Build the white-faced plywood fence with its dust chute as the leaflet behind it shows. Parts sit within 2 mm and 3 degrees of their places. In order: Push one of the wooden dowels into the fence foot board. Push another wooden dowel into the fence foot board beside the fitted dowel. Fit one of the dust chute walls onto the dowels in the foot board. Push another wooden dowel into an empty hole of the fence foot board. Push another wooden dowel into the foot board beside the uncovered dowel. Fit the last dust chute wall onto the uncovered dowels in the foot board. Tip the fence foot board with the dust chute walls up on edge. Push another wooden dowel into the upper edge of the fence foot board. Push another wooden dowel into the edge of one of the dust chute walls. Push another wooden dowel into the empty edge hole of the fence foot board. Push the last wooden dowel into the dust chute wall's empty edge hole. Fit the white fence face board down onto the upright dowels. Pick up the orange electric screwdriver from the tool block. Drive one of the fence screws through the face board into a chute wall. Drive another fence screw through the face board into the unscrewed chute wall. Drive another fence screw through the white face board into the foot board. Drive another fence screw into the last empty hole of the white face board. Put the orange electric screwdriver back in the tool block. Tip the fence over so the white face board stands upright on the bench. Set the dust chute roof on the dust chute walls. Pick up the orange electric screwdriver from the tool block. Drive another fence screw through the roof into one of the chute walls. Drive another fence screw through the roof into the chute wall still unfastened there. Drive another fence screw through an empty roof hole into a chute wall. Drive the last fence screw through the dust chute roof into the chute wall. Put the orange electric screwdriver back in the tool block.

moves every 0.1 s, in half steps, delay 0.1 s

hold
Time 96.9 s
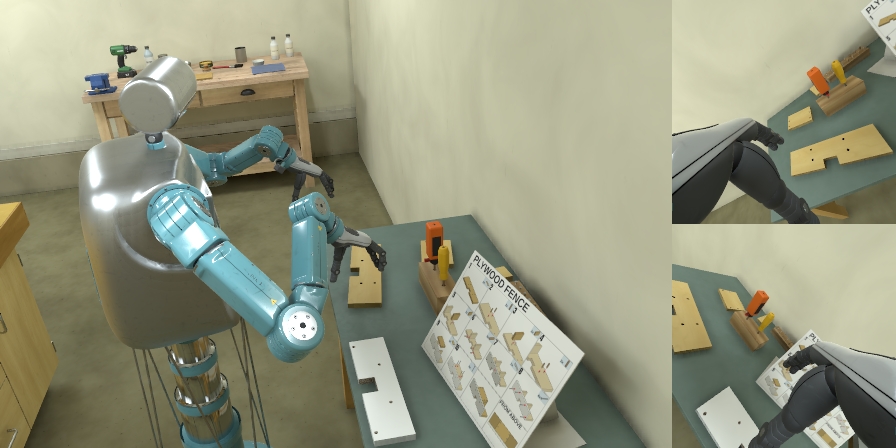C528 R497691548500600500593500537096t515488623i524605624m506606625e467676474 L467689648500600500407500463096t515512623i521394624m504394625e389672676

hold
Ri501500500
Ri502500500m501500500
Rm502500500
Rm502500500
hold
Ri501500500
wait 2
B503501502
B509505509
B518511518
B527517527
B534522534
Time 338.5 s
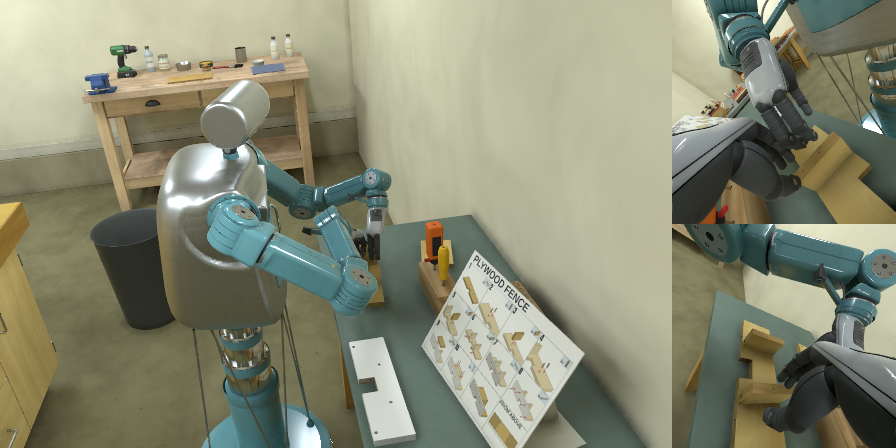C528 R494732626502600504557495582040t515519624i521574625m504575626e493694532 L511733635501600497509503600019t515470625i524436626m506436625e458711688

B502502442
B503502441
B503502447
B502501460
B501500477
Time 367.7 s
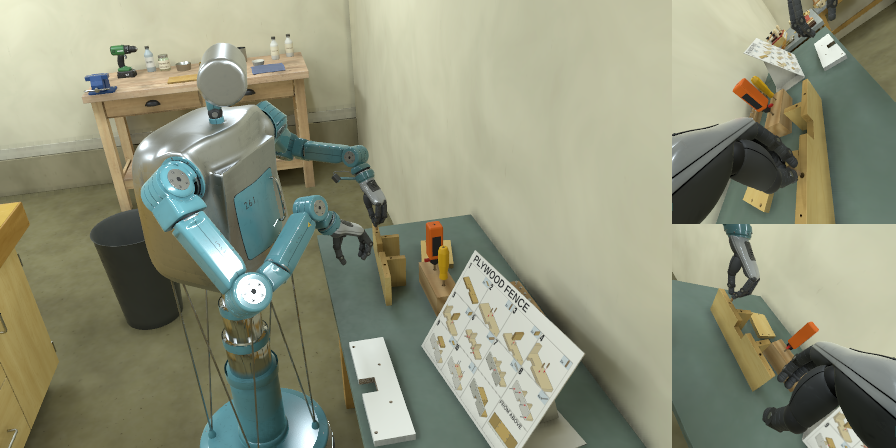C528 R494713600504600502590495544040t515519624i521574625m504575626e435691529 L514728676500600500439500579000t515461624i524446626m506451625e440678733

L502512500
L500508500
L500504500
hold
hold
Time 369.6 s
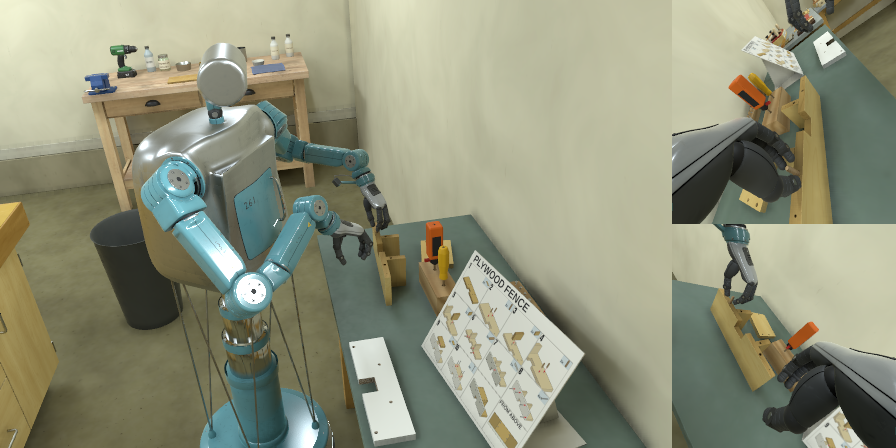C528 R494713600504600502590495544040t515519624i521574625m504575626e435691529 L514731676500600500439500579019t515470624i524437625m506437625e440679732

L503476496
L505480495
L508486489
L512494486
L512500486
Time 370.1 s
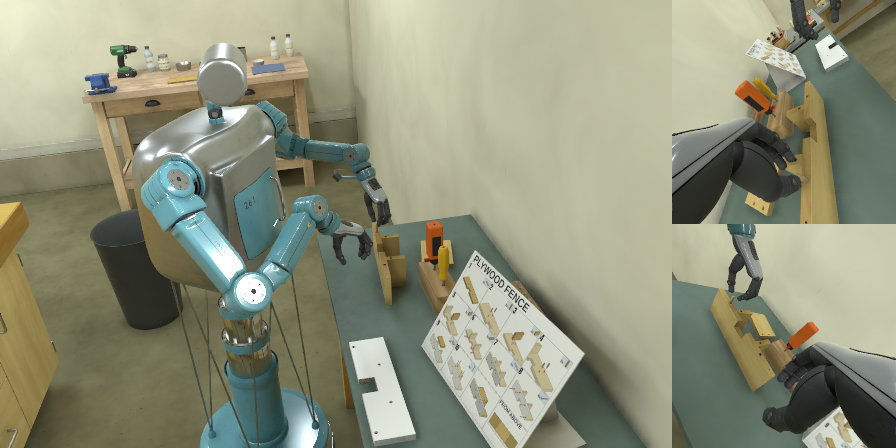C528 R494713600504600502590495544040t515519624i521574625m504575626e435691529 L516726675500600500439500579019t515470624i524437625m506437625e442678733

L508508489
L503516494
L500520498
L500522500
L498526502
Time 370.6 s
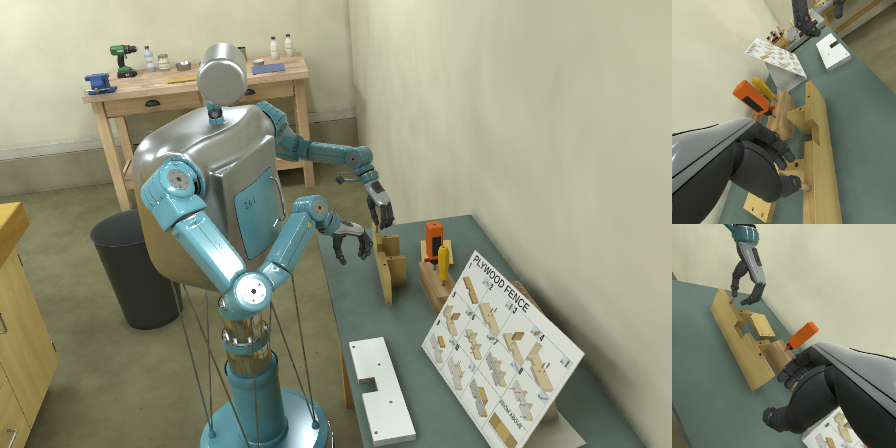C528 R494713600504600502590495544040t515519624i521574625m504575626e435691529 L517728672500600500439500579019t515470624i524437625m506437625e445679732

L497530504t500499500
L497536504
L497540504
L497540504t500499501
hold
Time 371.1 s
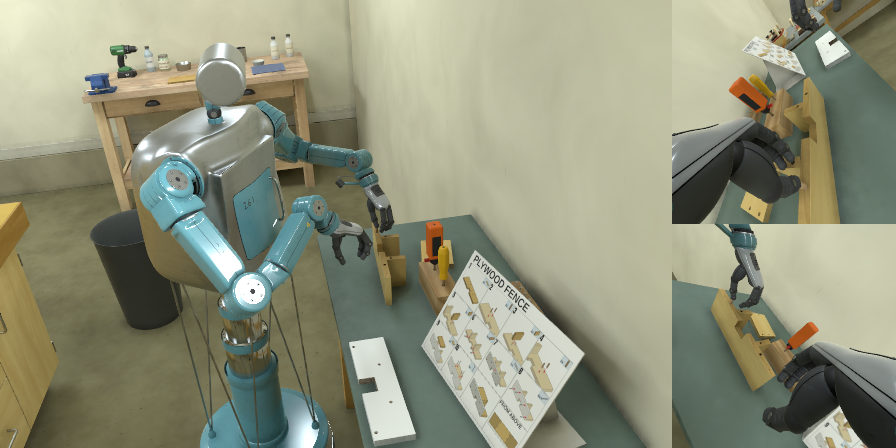C528 R494713600504600503590495544040t515519624i521574625m504575626e435691529 L517731672500600501439500579018t515470624i524437625m506437625e445680731

hold
Lt500500501
hold
L497534504t500500501
L497540506
L497546506
L495548505
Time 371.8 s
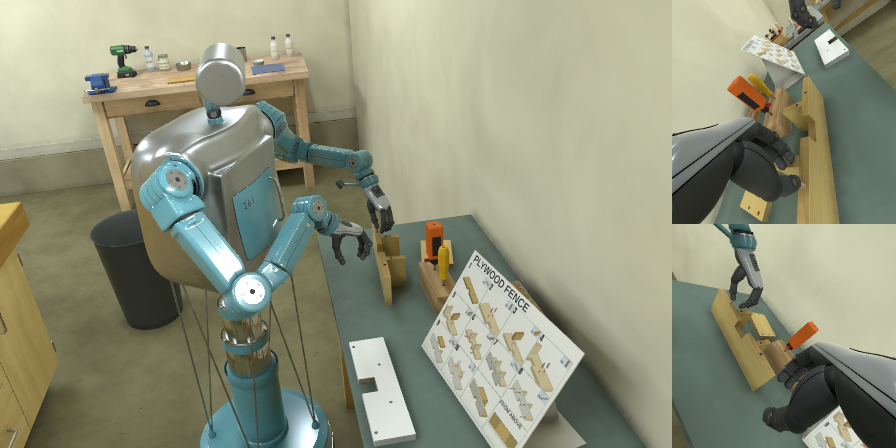C528 R494713600504600503590495544040t515519624i521574625m504575626e435691529 L517731672500600501439499579018t515469624i524437625m506437625e445680731

L495544503
L506504501500500500500t499502501
hold
L506504501
hold
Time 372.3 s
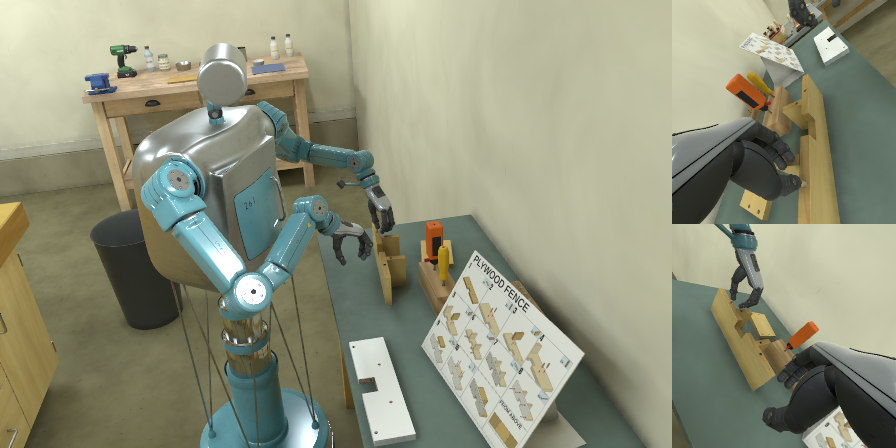C528 R494713600504600502590495544040t515519624i521574625m504575626e435691529 L518731673500600502439498579019t516470625i524437625m506437625e446680731

hold
L498484500
L498464500
L516448500t501500500
L538448501500498500500
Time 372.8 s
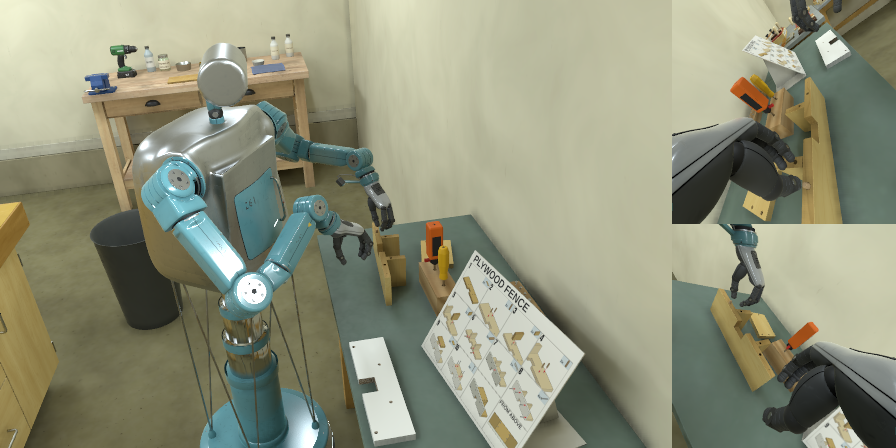C528 R494713600504600502590495544040t515519624i521574625m504575626e435691529 L518728673500600501439499579019t514470625i524437625m506437625e445678732

L566452503498496500500
L584456506498494502500
L592458505498494500500
L592458505500494500500
L592458505500494500500
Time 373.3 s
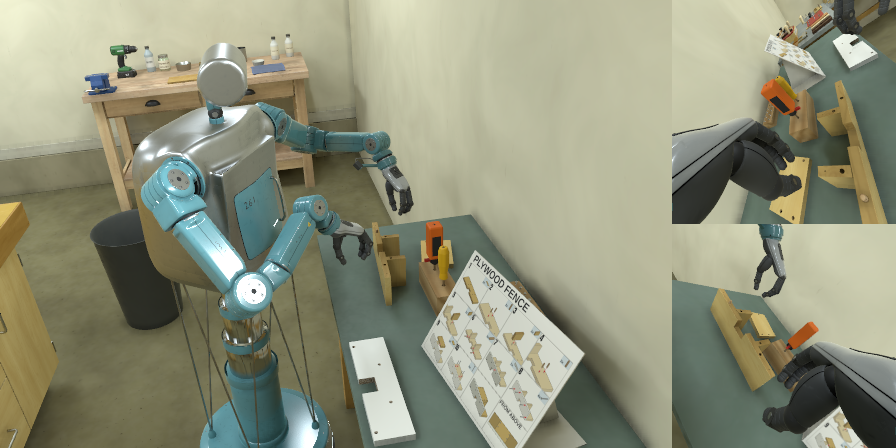C528 R494713600504600502590495544040t515519624i521574625m504575626e435691529 L535715673500600500436500577019t515470625i524437625m506437625e462673732

L590458507498496500500
L578464505498496498500
L560472503498496498500
L534484501
L512494500
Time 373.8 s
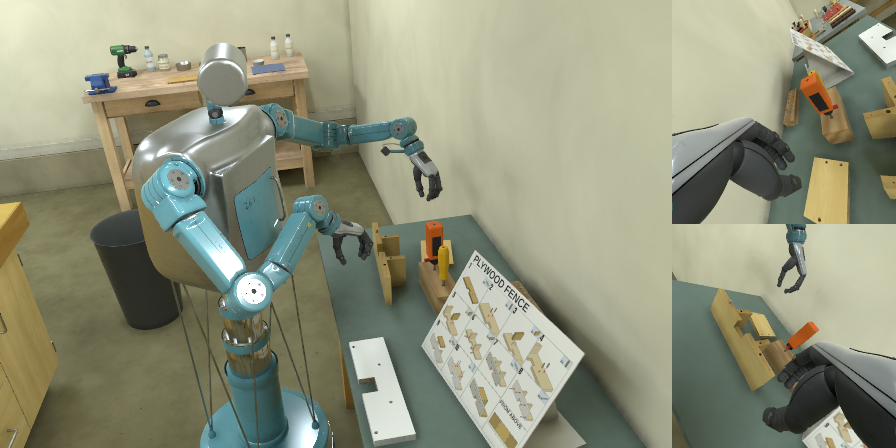C528 R494713600504600502590495544040t515519624i521574625m504575626e435691529 L556706675499600499433500574019t515470625i524437625m506437625e479670724

hold
hold
hold
B501500499
B507496492
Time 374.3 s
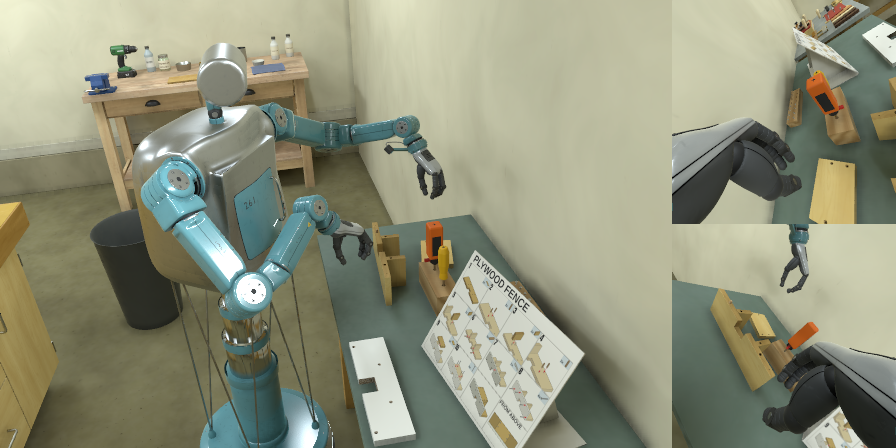C528 R494713600504600502590495544040t515519624i521574625m504575626e435691529 L558705675500600499432501574019t515470625i524437625m506437625e480670723

B519488479
B531480465
B540474455
B545470449
B546470449
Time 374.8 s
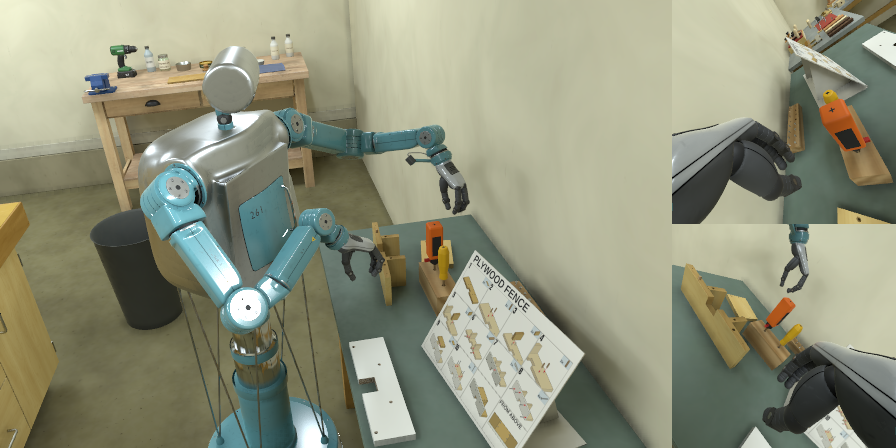C528 R501713575504600502594495533040t515519624i521574625m504575626e434691515 L573705641500600499442501581019t515470625i524437625m506437625e498670704

B542473453
B533478462
B522486475
B509494489
hold
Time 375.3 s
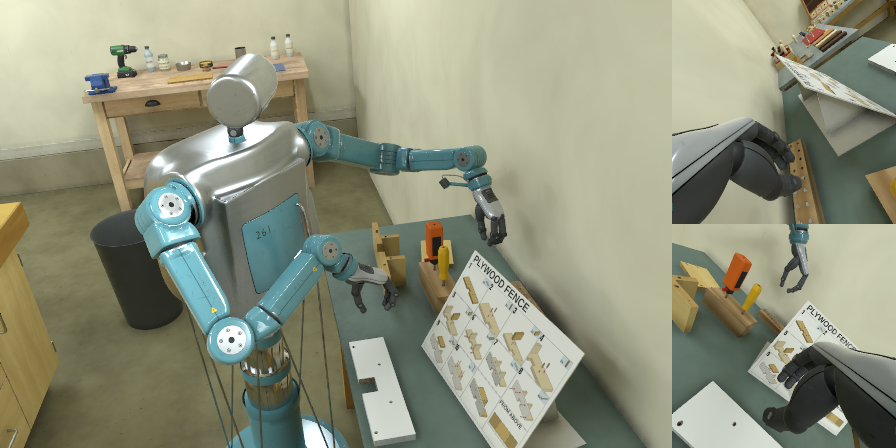C528 R506713542505600502598495519040t515519624i521574625m504575626e430691491 L587705598500600500454500589019t515470625i524437625m506437625e523670667

hold
hold
hold
hold
hold
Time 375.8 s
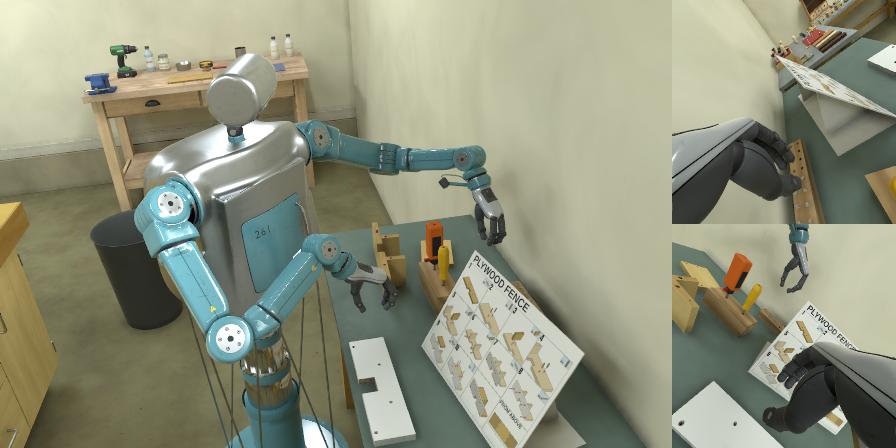C528 R506713544504600501598495519040t515519624i521574625m504575626e430691491 L586705599500600499454501589019t515470625i524437625m506437625e523670666

hold
R500510500e497516506 L500510500e500506500
R500526500e496540515 L500526500e502520502
R500542500e494560519 L500542500e502534504
R502550500e494566519 L502552500e502540504
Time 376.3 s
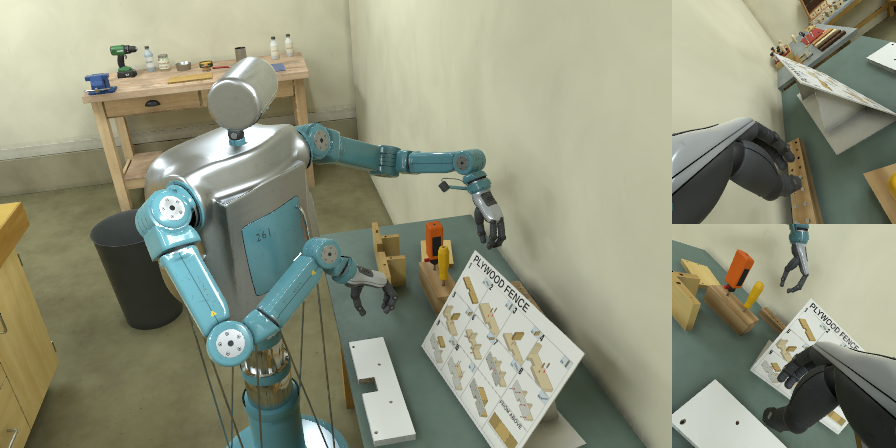C528 R506717544504600501598495519040t515519624i521574625m504575626e429694492 L586709599500600499454500589019t515470625i524437625m506437625e524672667

R502552500e494562517 L502552500e502540504
R500546498e497558512 L500544500e502538504
R498544500e497558512 L500542500e502538504
R500540500e499556512 L500540500e504536503
R500532500e504554514 L500532500e505530505
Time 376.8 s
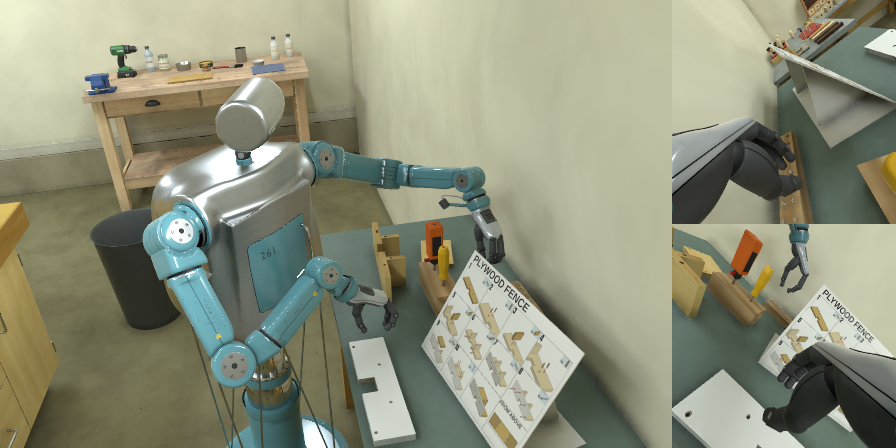C528 R506730544504600502598495519040t515519624i521574625m504575626e428711496 L587722599500600499454501589019t515470625i524437625m506437625e524683668

R500518500e506542513 L498516500e505520507
R500504500e505522511 Le502506504
hold
hold
hold
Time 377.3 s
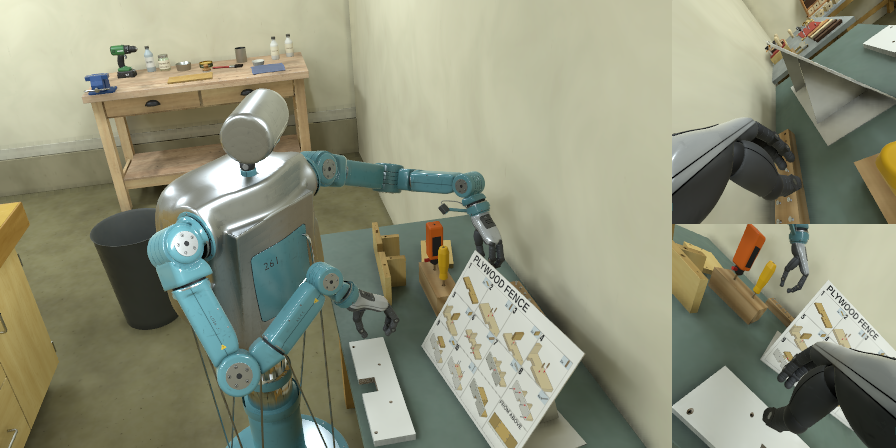C528 R506733544505600501598495519040t515519624i521574625m504575626e429719499 L586724599500600499454501589019t515470625i524437625m506437625e525687669

hold
L522498483500502504500
L546494464501504508500
L566492444501506510500
L574496431501506512500
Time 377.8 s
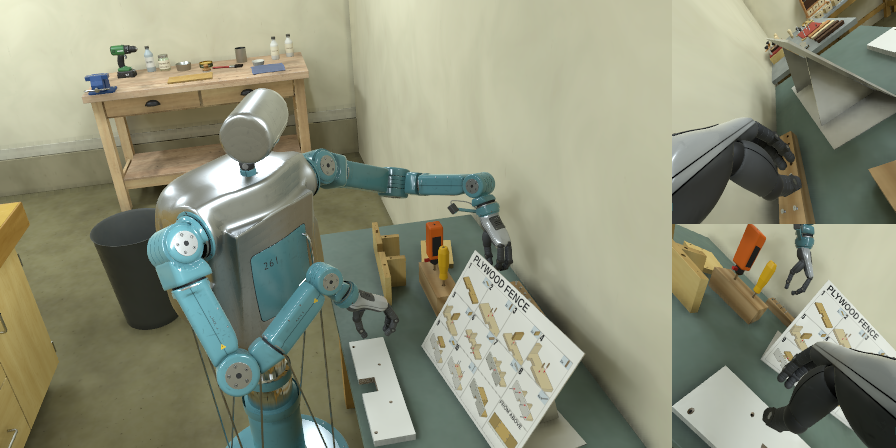C528 R506733544505600501598495519040t515519624i521574625m504575626e428719499 L593724594496600500456499590019t515470625i524437625m506437625e529688662

L573502423501500510500
L567512417501492506500
L558526416500482500500
L552538417501472494500
L548558428501464490500
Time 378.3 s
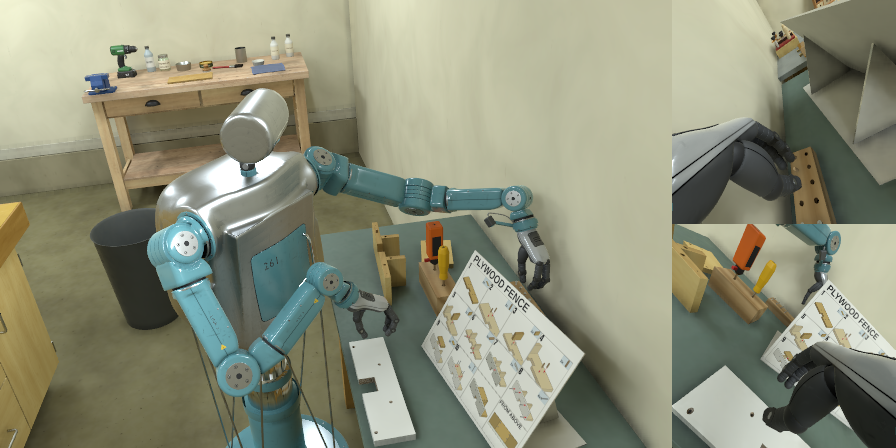C528 R506733544505600501598495519040t515519624i521574625m504575626e429719499 L610727573489599500450495586019t515470625i524437625m506437625e542686631

L541570441502462486500
L531566460502466486500
L521550473501476490500
L512536484501484492500
L507522491501490494500
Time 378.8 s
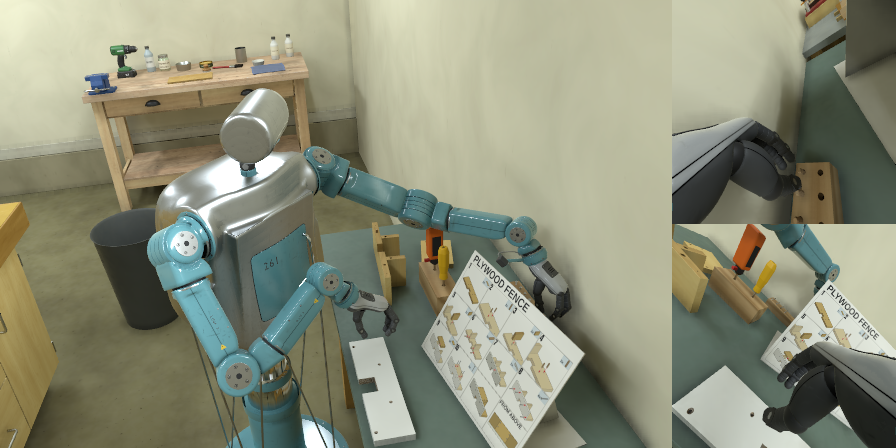C528 R506733544505600501598495519040t515519624i521574625m504575626e429719499 L618742561498600500428499570019t515470625i524437625m506437625e541688615

L504512498
hold
hold
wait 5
L500502502500498500500
hold
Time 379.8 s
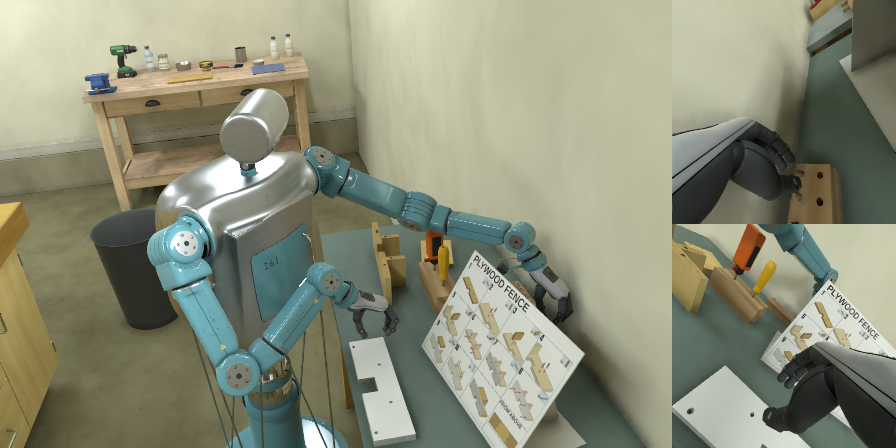C528 R506733544505600501598495519040t515519624i521574625m504575626e428719499 L619744560500600500426500567019t515470625i524437625m506437625e541689613

hold
hold
L498510498498500500500
L498522496
L498526496
L500522498
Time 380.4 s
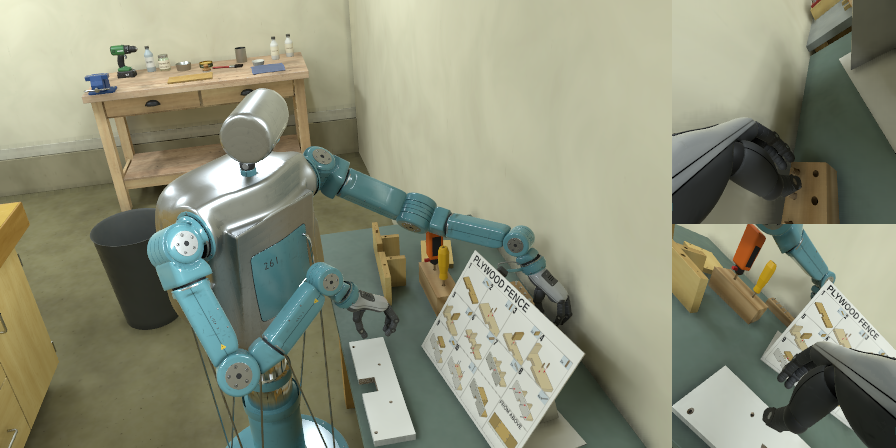C528 R506733544505600501598495519040t515519624i521574625m504575626e428719499 L619747560500600500426500567019t515470625i524437625m506437625e540689613

hold
L500504500
Lt500499499
Lt500493499i500505500m500505500
Lt500494500
Lt500495500i500505500m500505500
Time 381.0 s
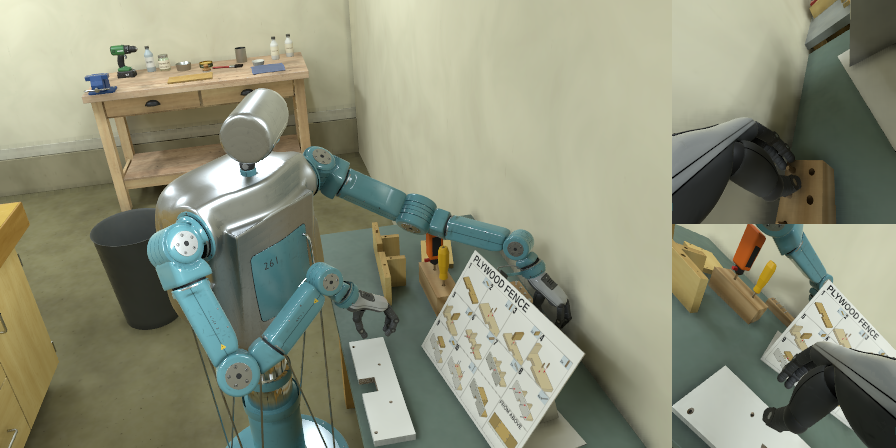C528 R506733544505600501598495519040t515519624i521574625m504575626e428719499 L619749560500600500426500567017t515469624i524437625m506438625e540689612

Lt500495500i500505500m500505500
Lt500494500i500505500m500505500
Li500505500m500505500
Lt500494500i500506500m500505500
Lt500496498i499501499m500501499
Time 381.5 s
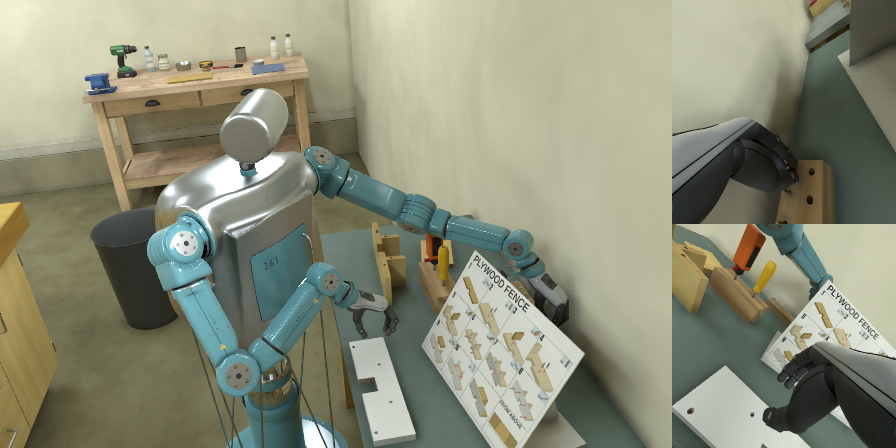C528 R506733544505600501598495519040t515519624i521574625m504575626e428719499 L619749560500600500426500567002t515462625i524445626m506446626e540689612

Lt500496498i499501499
Lt500494498i499503499m500503499
hold
hold
hold
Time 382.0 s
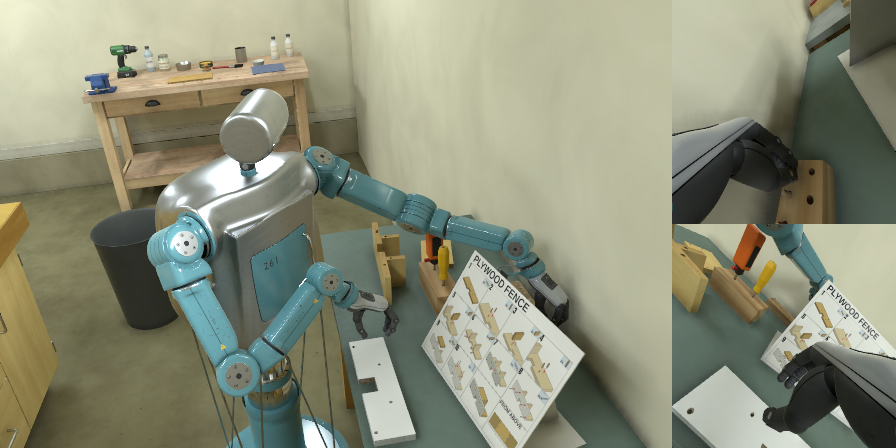C528 R506733544505600501598495519040t515519624i521574625m504575626e428719499 L619749560500600500426500567000t515460625i524447626m506448625e540689612

hold
hold
E510496
E535485
E563474
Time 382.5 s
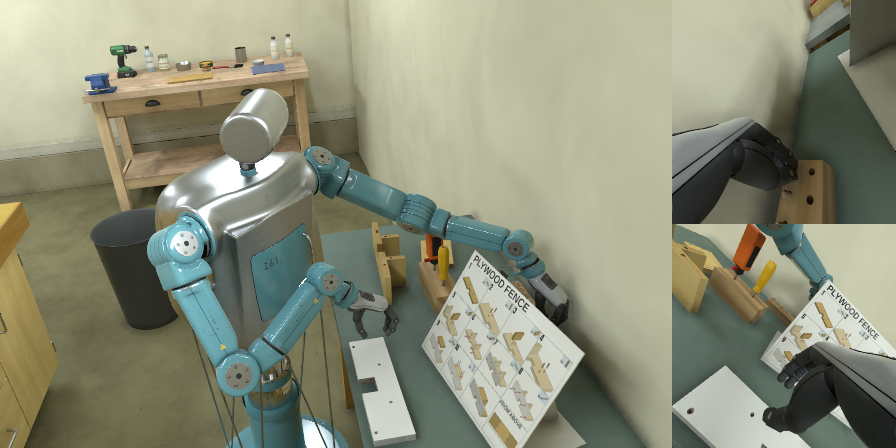C528 R506733544505600501598495519040t515519624i521574625m504575626e428719499 L619749560500600500426500567000t515460625i524447626m506449625e540690612

E579467
E574469
E550479
hold
hold
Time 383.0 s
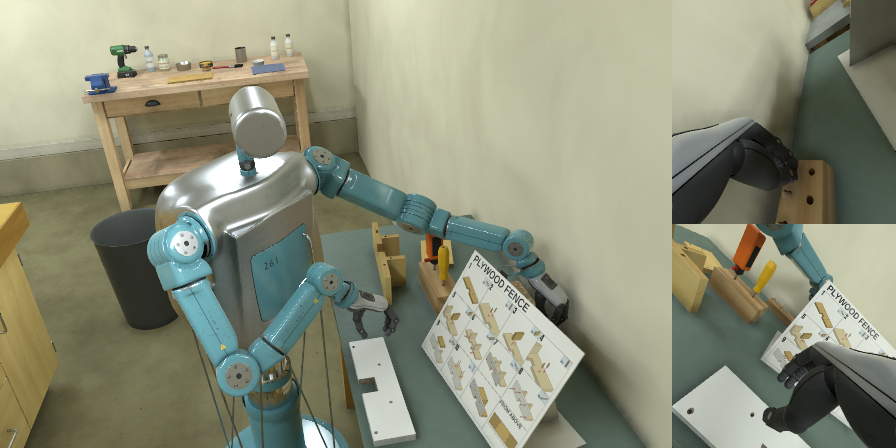C528 R506733544505600501598495519040t515519624i521574625m504575626e428719499 L619749560500600500426500567000t515460625i524447626m506449625e540690612

hold
hold
hold
hold
L500490500
L500478500
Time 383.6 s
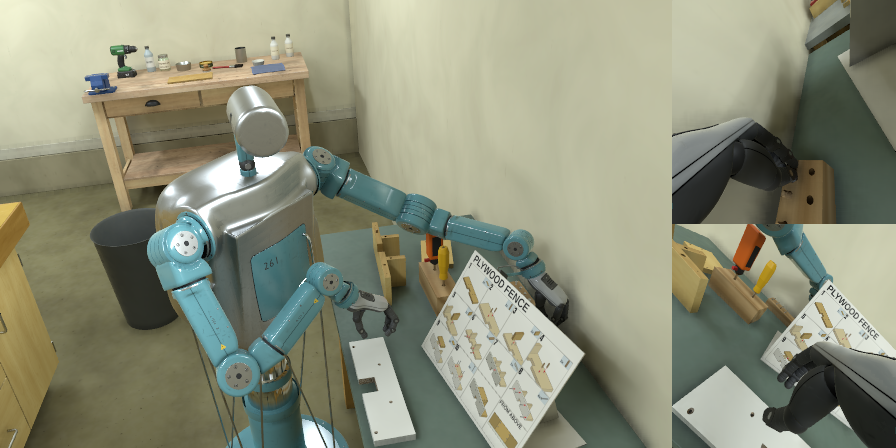C528 R506733544505600501598495519040t515519624i521574625m504575626e428719499 L619749560500600500426500567000t515459625i524447626m506449625e540690612

L502468501
L499464502
L496454507499500502500
L490446520499502504500
L479442546496502507500
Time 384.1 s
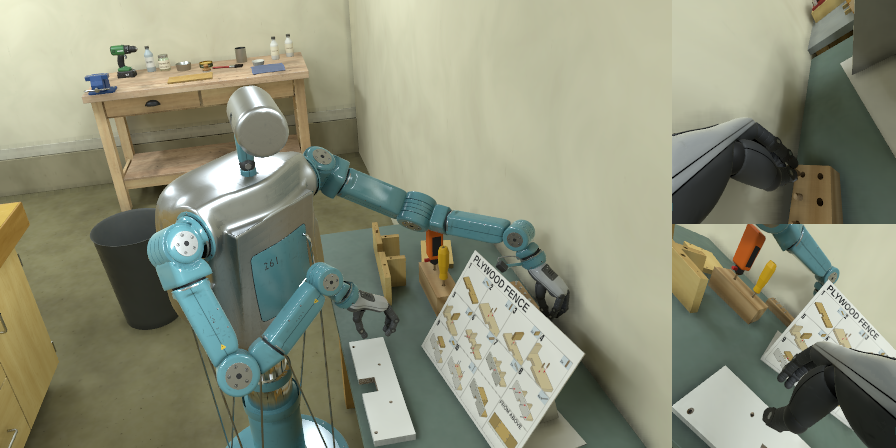C528 R506733544505600501598495519040t515519624i521574625m504575626e428719499 L618741561500600500426500567000t515459625i524447626m506449625e541689616

L466444569493500510500
L459448586494500513500
L456452590496500515500
L454458591498500514500e483486597
L452464592501500511500
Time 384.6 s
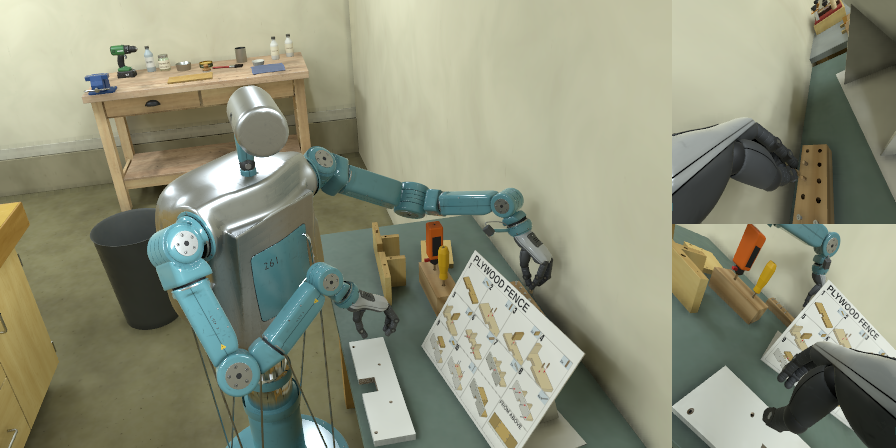C528 R506733544505600501598495519040t515519624i521574625m504575626e428719499 L609726578491599496426496567000t515459625i524447626m506449625e539690638

L450468592502498509500
L450470592504498509500
L449472594504498507500
L447474593507498506500
L447474587507498504500e454450583
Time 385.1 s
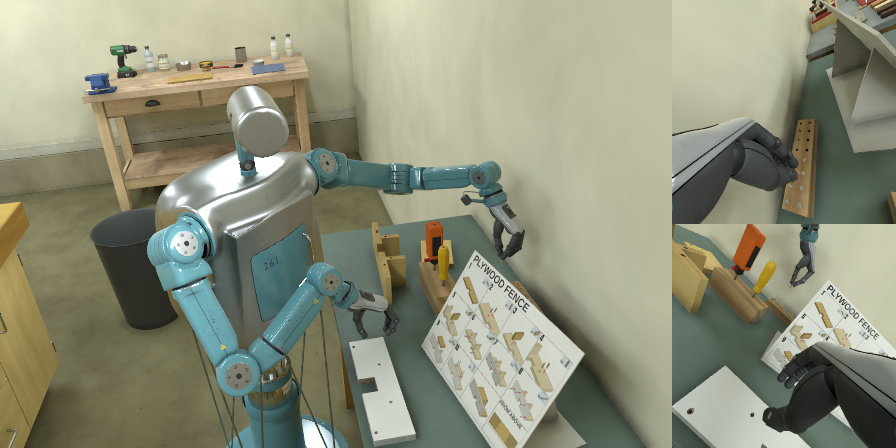C528 R506733544505600502598495519040t515519624i521574625m504575626e428719499 L596718603484599498426490566000t515459624i524447626m506449625e531683663

L449476579508498502500e451476563
L449478577506498502500e445510547
L449482586506496500500
L448484591509496498500
L445486595509496498500e433542525
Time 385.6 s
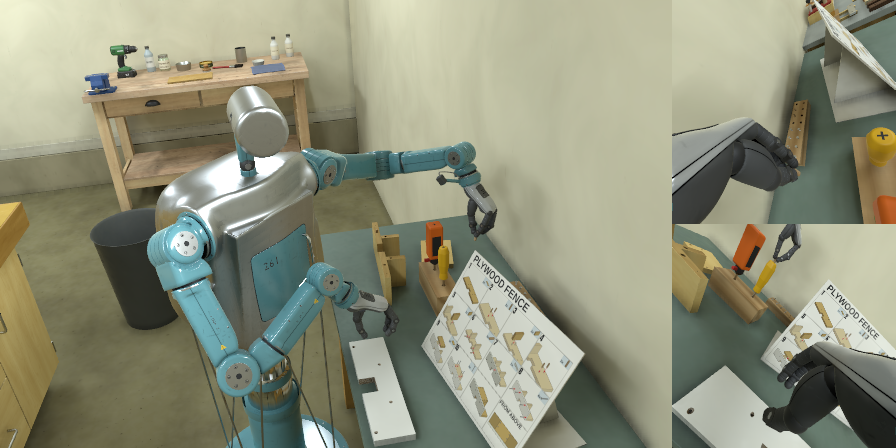C528 R506733544504600502598495519040t515519624i521574625m504575626e428719499 L582712625484599503424485564000t515459624i524447626m506449625e517681679

L442488596509494496500e430538522
L440492597509494496500
L436498594507494496500
L434508590505494495500
L427518584502494492500
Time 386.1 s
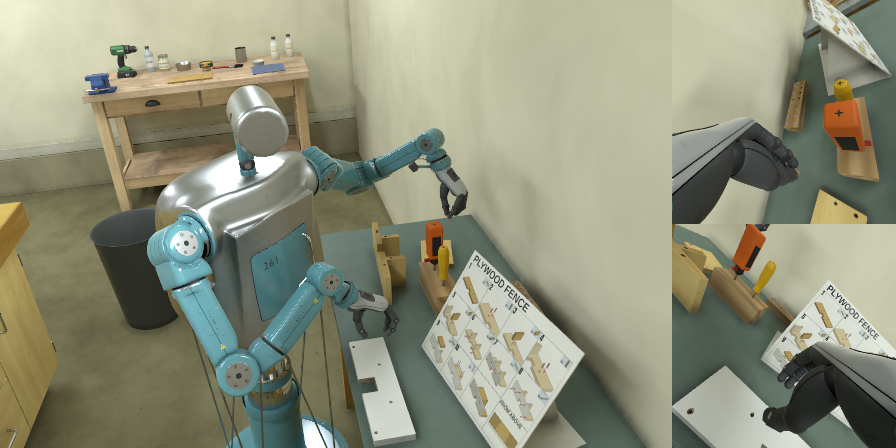C528 R506733544505600501598495519040t515519624i521574625m504575626e428719499 L567709649487599509421484559000t515459624i524447626m506449625e498693684

L419526575500494492500
L411532560498494493500
L405536544494496492500
L398536530491496493500e379532464
L395532519491496493500e376520459
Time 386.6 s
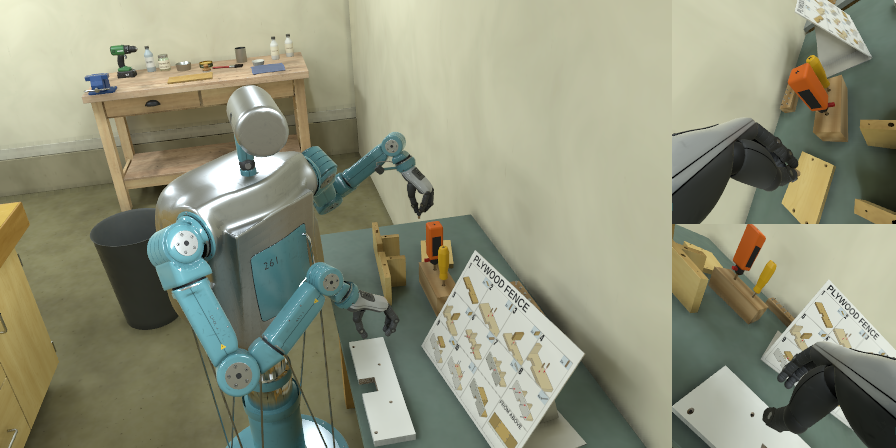C528 R506733544504600501598495519040t515519624i521574625m504575626e428719499 L545715666495600507417492556000t515459624i524447626m506449625e471705680

L400528508493496496500e387514450
L411526500493498496500e406512443
L437528497494498498500
L469530500
L492526500
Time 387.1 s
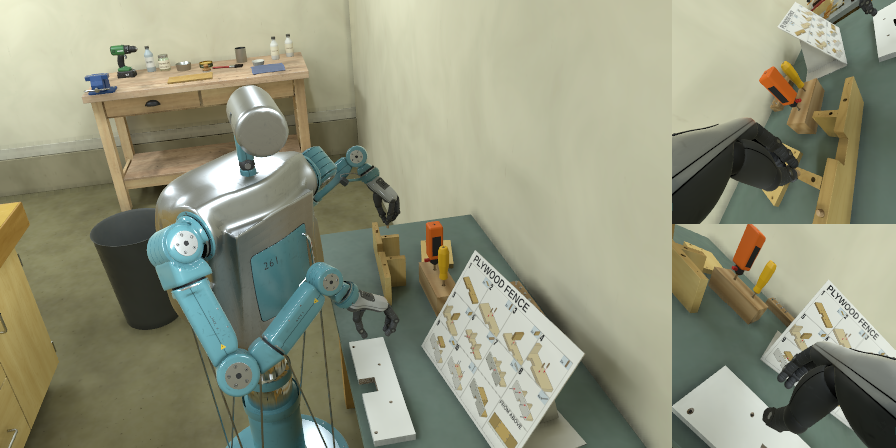C528 R506733544505600501598495519040t515519624i521574625m504575626e428719499 L521723668500600500416500554000t515459624i524447626m506449625e444710666

L500520500
L500512500
hold
hold
hold
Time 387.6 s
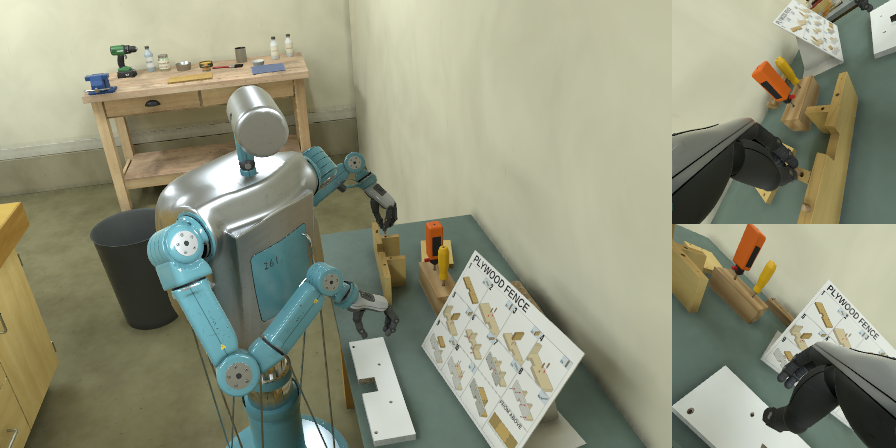C528 R506733544505600501598495519040t515519624i521574625m504575626e428719499 L520728668500600500415500553000t515459624i524447626m506449625e442711664

hold
L501506498
L501512498
L501514498
L500512500
hold
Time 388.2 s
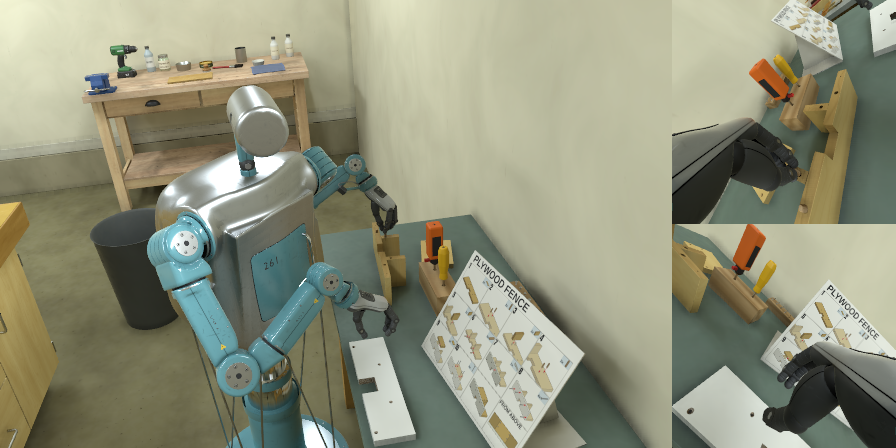C528 R506733544505600501598495519040t515519624i521574625m504575626e428719499 L521730668500600500415500553000t515459624i524447626m506449625e442711663

L498504499
hold
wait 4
Lt500497499i499501499m500500499
Lt500502500i500497500m500495500
Lt500508500i501491500m500489500
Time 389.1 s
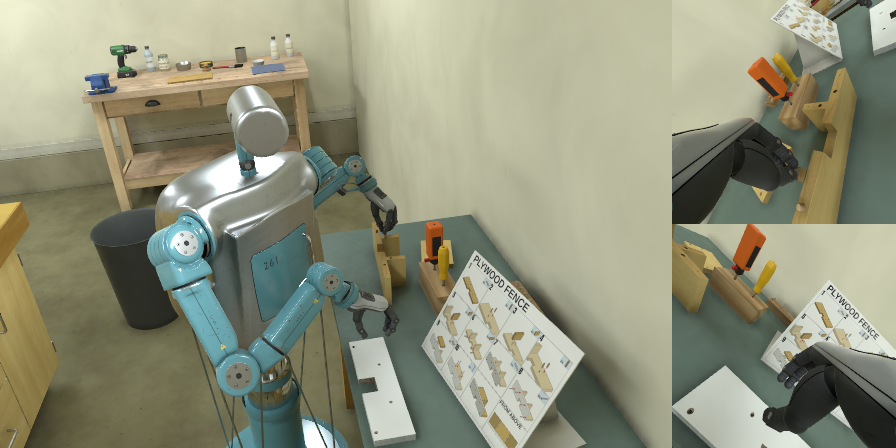C528 R506733544505600501598495519040t515519624i521574625m504575626e428719499 L520731668500600500415500553000t515459624i524447626m506449625e441712662

Lt500510500i501490500m500488501
Li499491500m500490501
Li499496500
Lm500499500
hold
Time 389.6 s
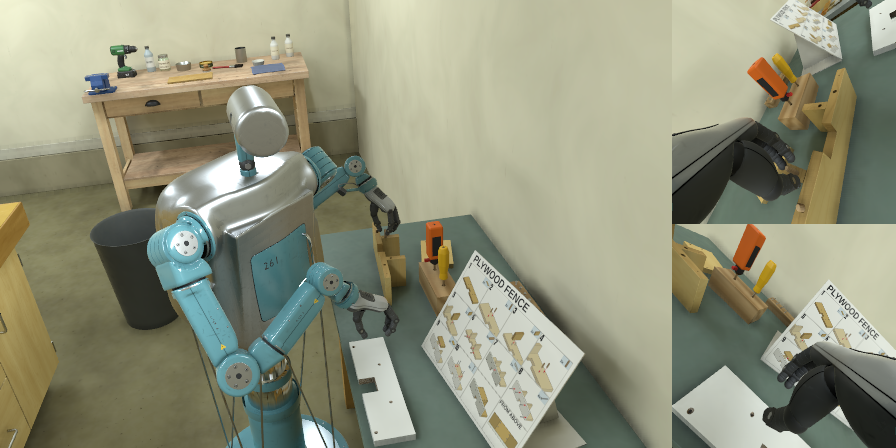C528 R506733544505600501598495519040t515519624i521574625m504575626e428719499 L520731668500600500415500553018t515469624i524436626m506436626e441712662

L502496501
L502486499
L502480499
L502480499
L507482498
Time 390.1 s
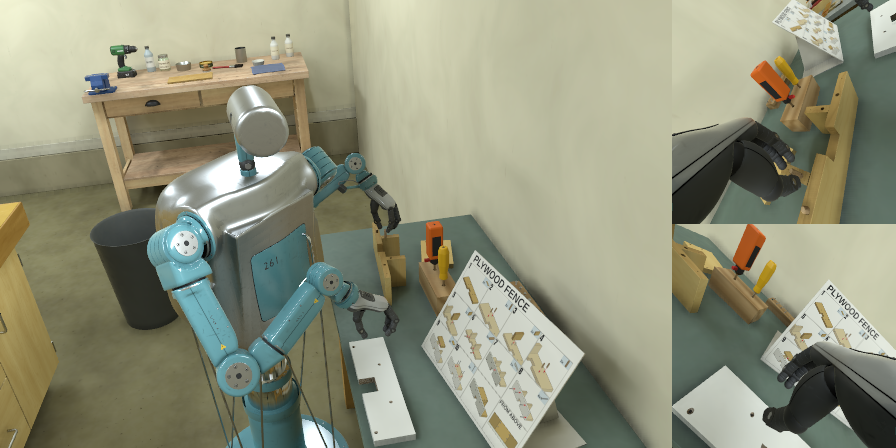C528 R506733544505600501598495519040t515519624i521574625m504575626e428719499 L521728667500600500415500553019t515469624i524436626m506436625e442711663

L515486492
L518494488
L515500490
L512508493
L505516497
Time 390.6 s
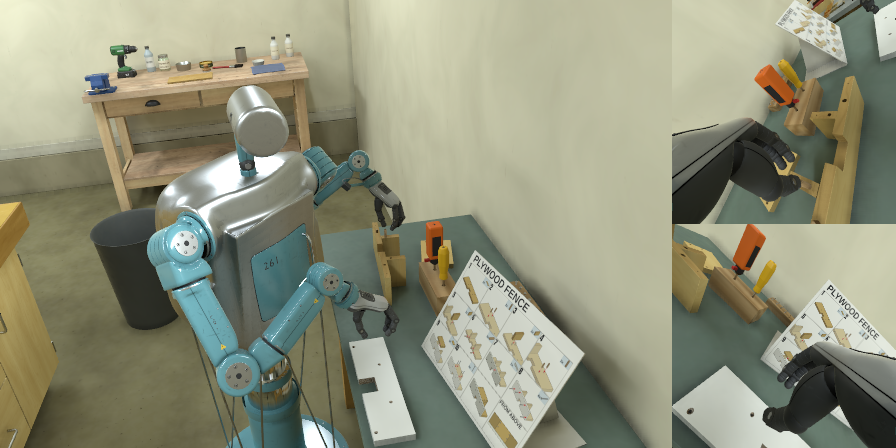C528 R506733544505600501598495519040t515519624i521574625m504575626e428719499 L524726665500600500416500554019t515469624i524436626m506436625e445711666

L502520499
L500520500e498512485
L499522502
L499528502
L498532501t501500500
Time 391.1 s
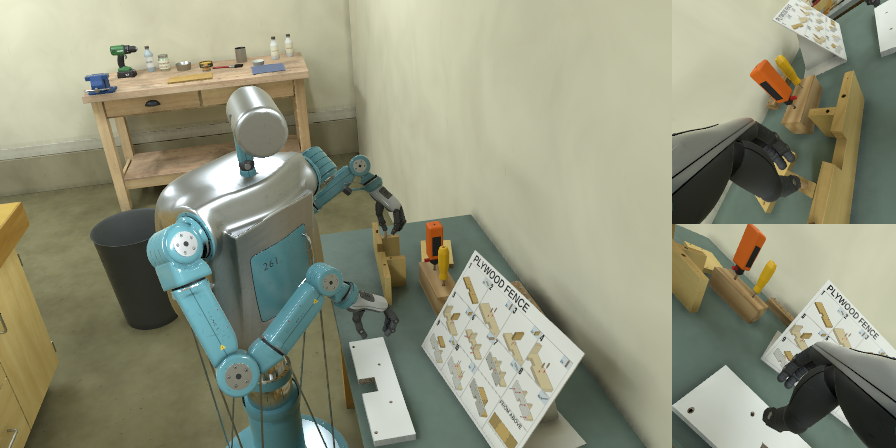C528 R505733543505600501598495519040t515519624i521574625m504575626e428719499 L525729665500600500415500553019t515470624i524436626m506436625e446713664

L498536501
L499536502
hold
Lt502502502
Lt502503502
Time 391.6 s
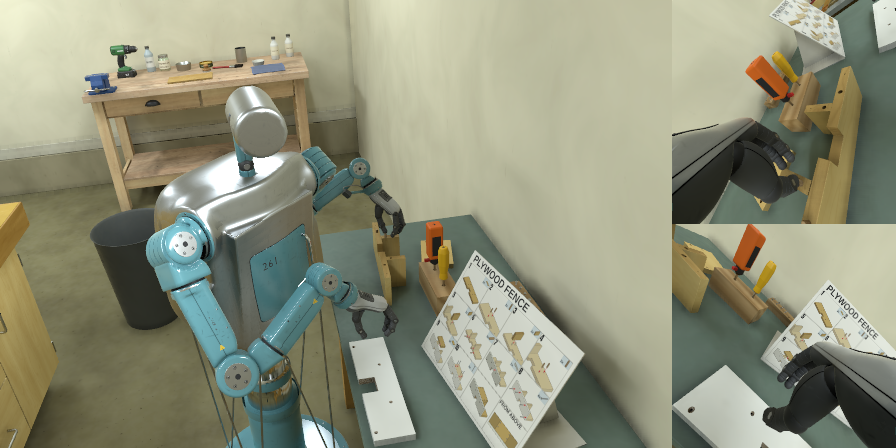C528 R505733543505600502598495519040t515519624i521574625m504575626e428719499 L524732665499600502415499553017t514468623i524436626m506436625e445713663

hold
L501524502t503504502
L502510501
L504490499
L505464497496500499500t503504502
L507440496t501501501
L531432484496504501500t499499500
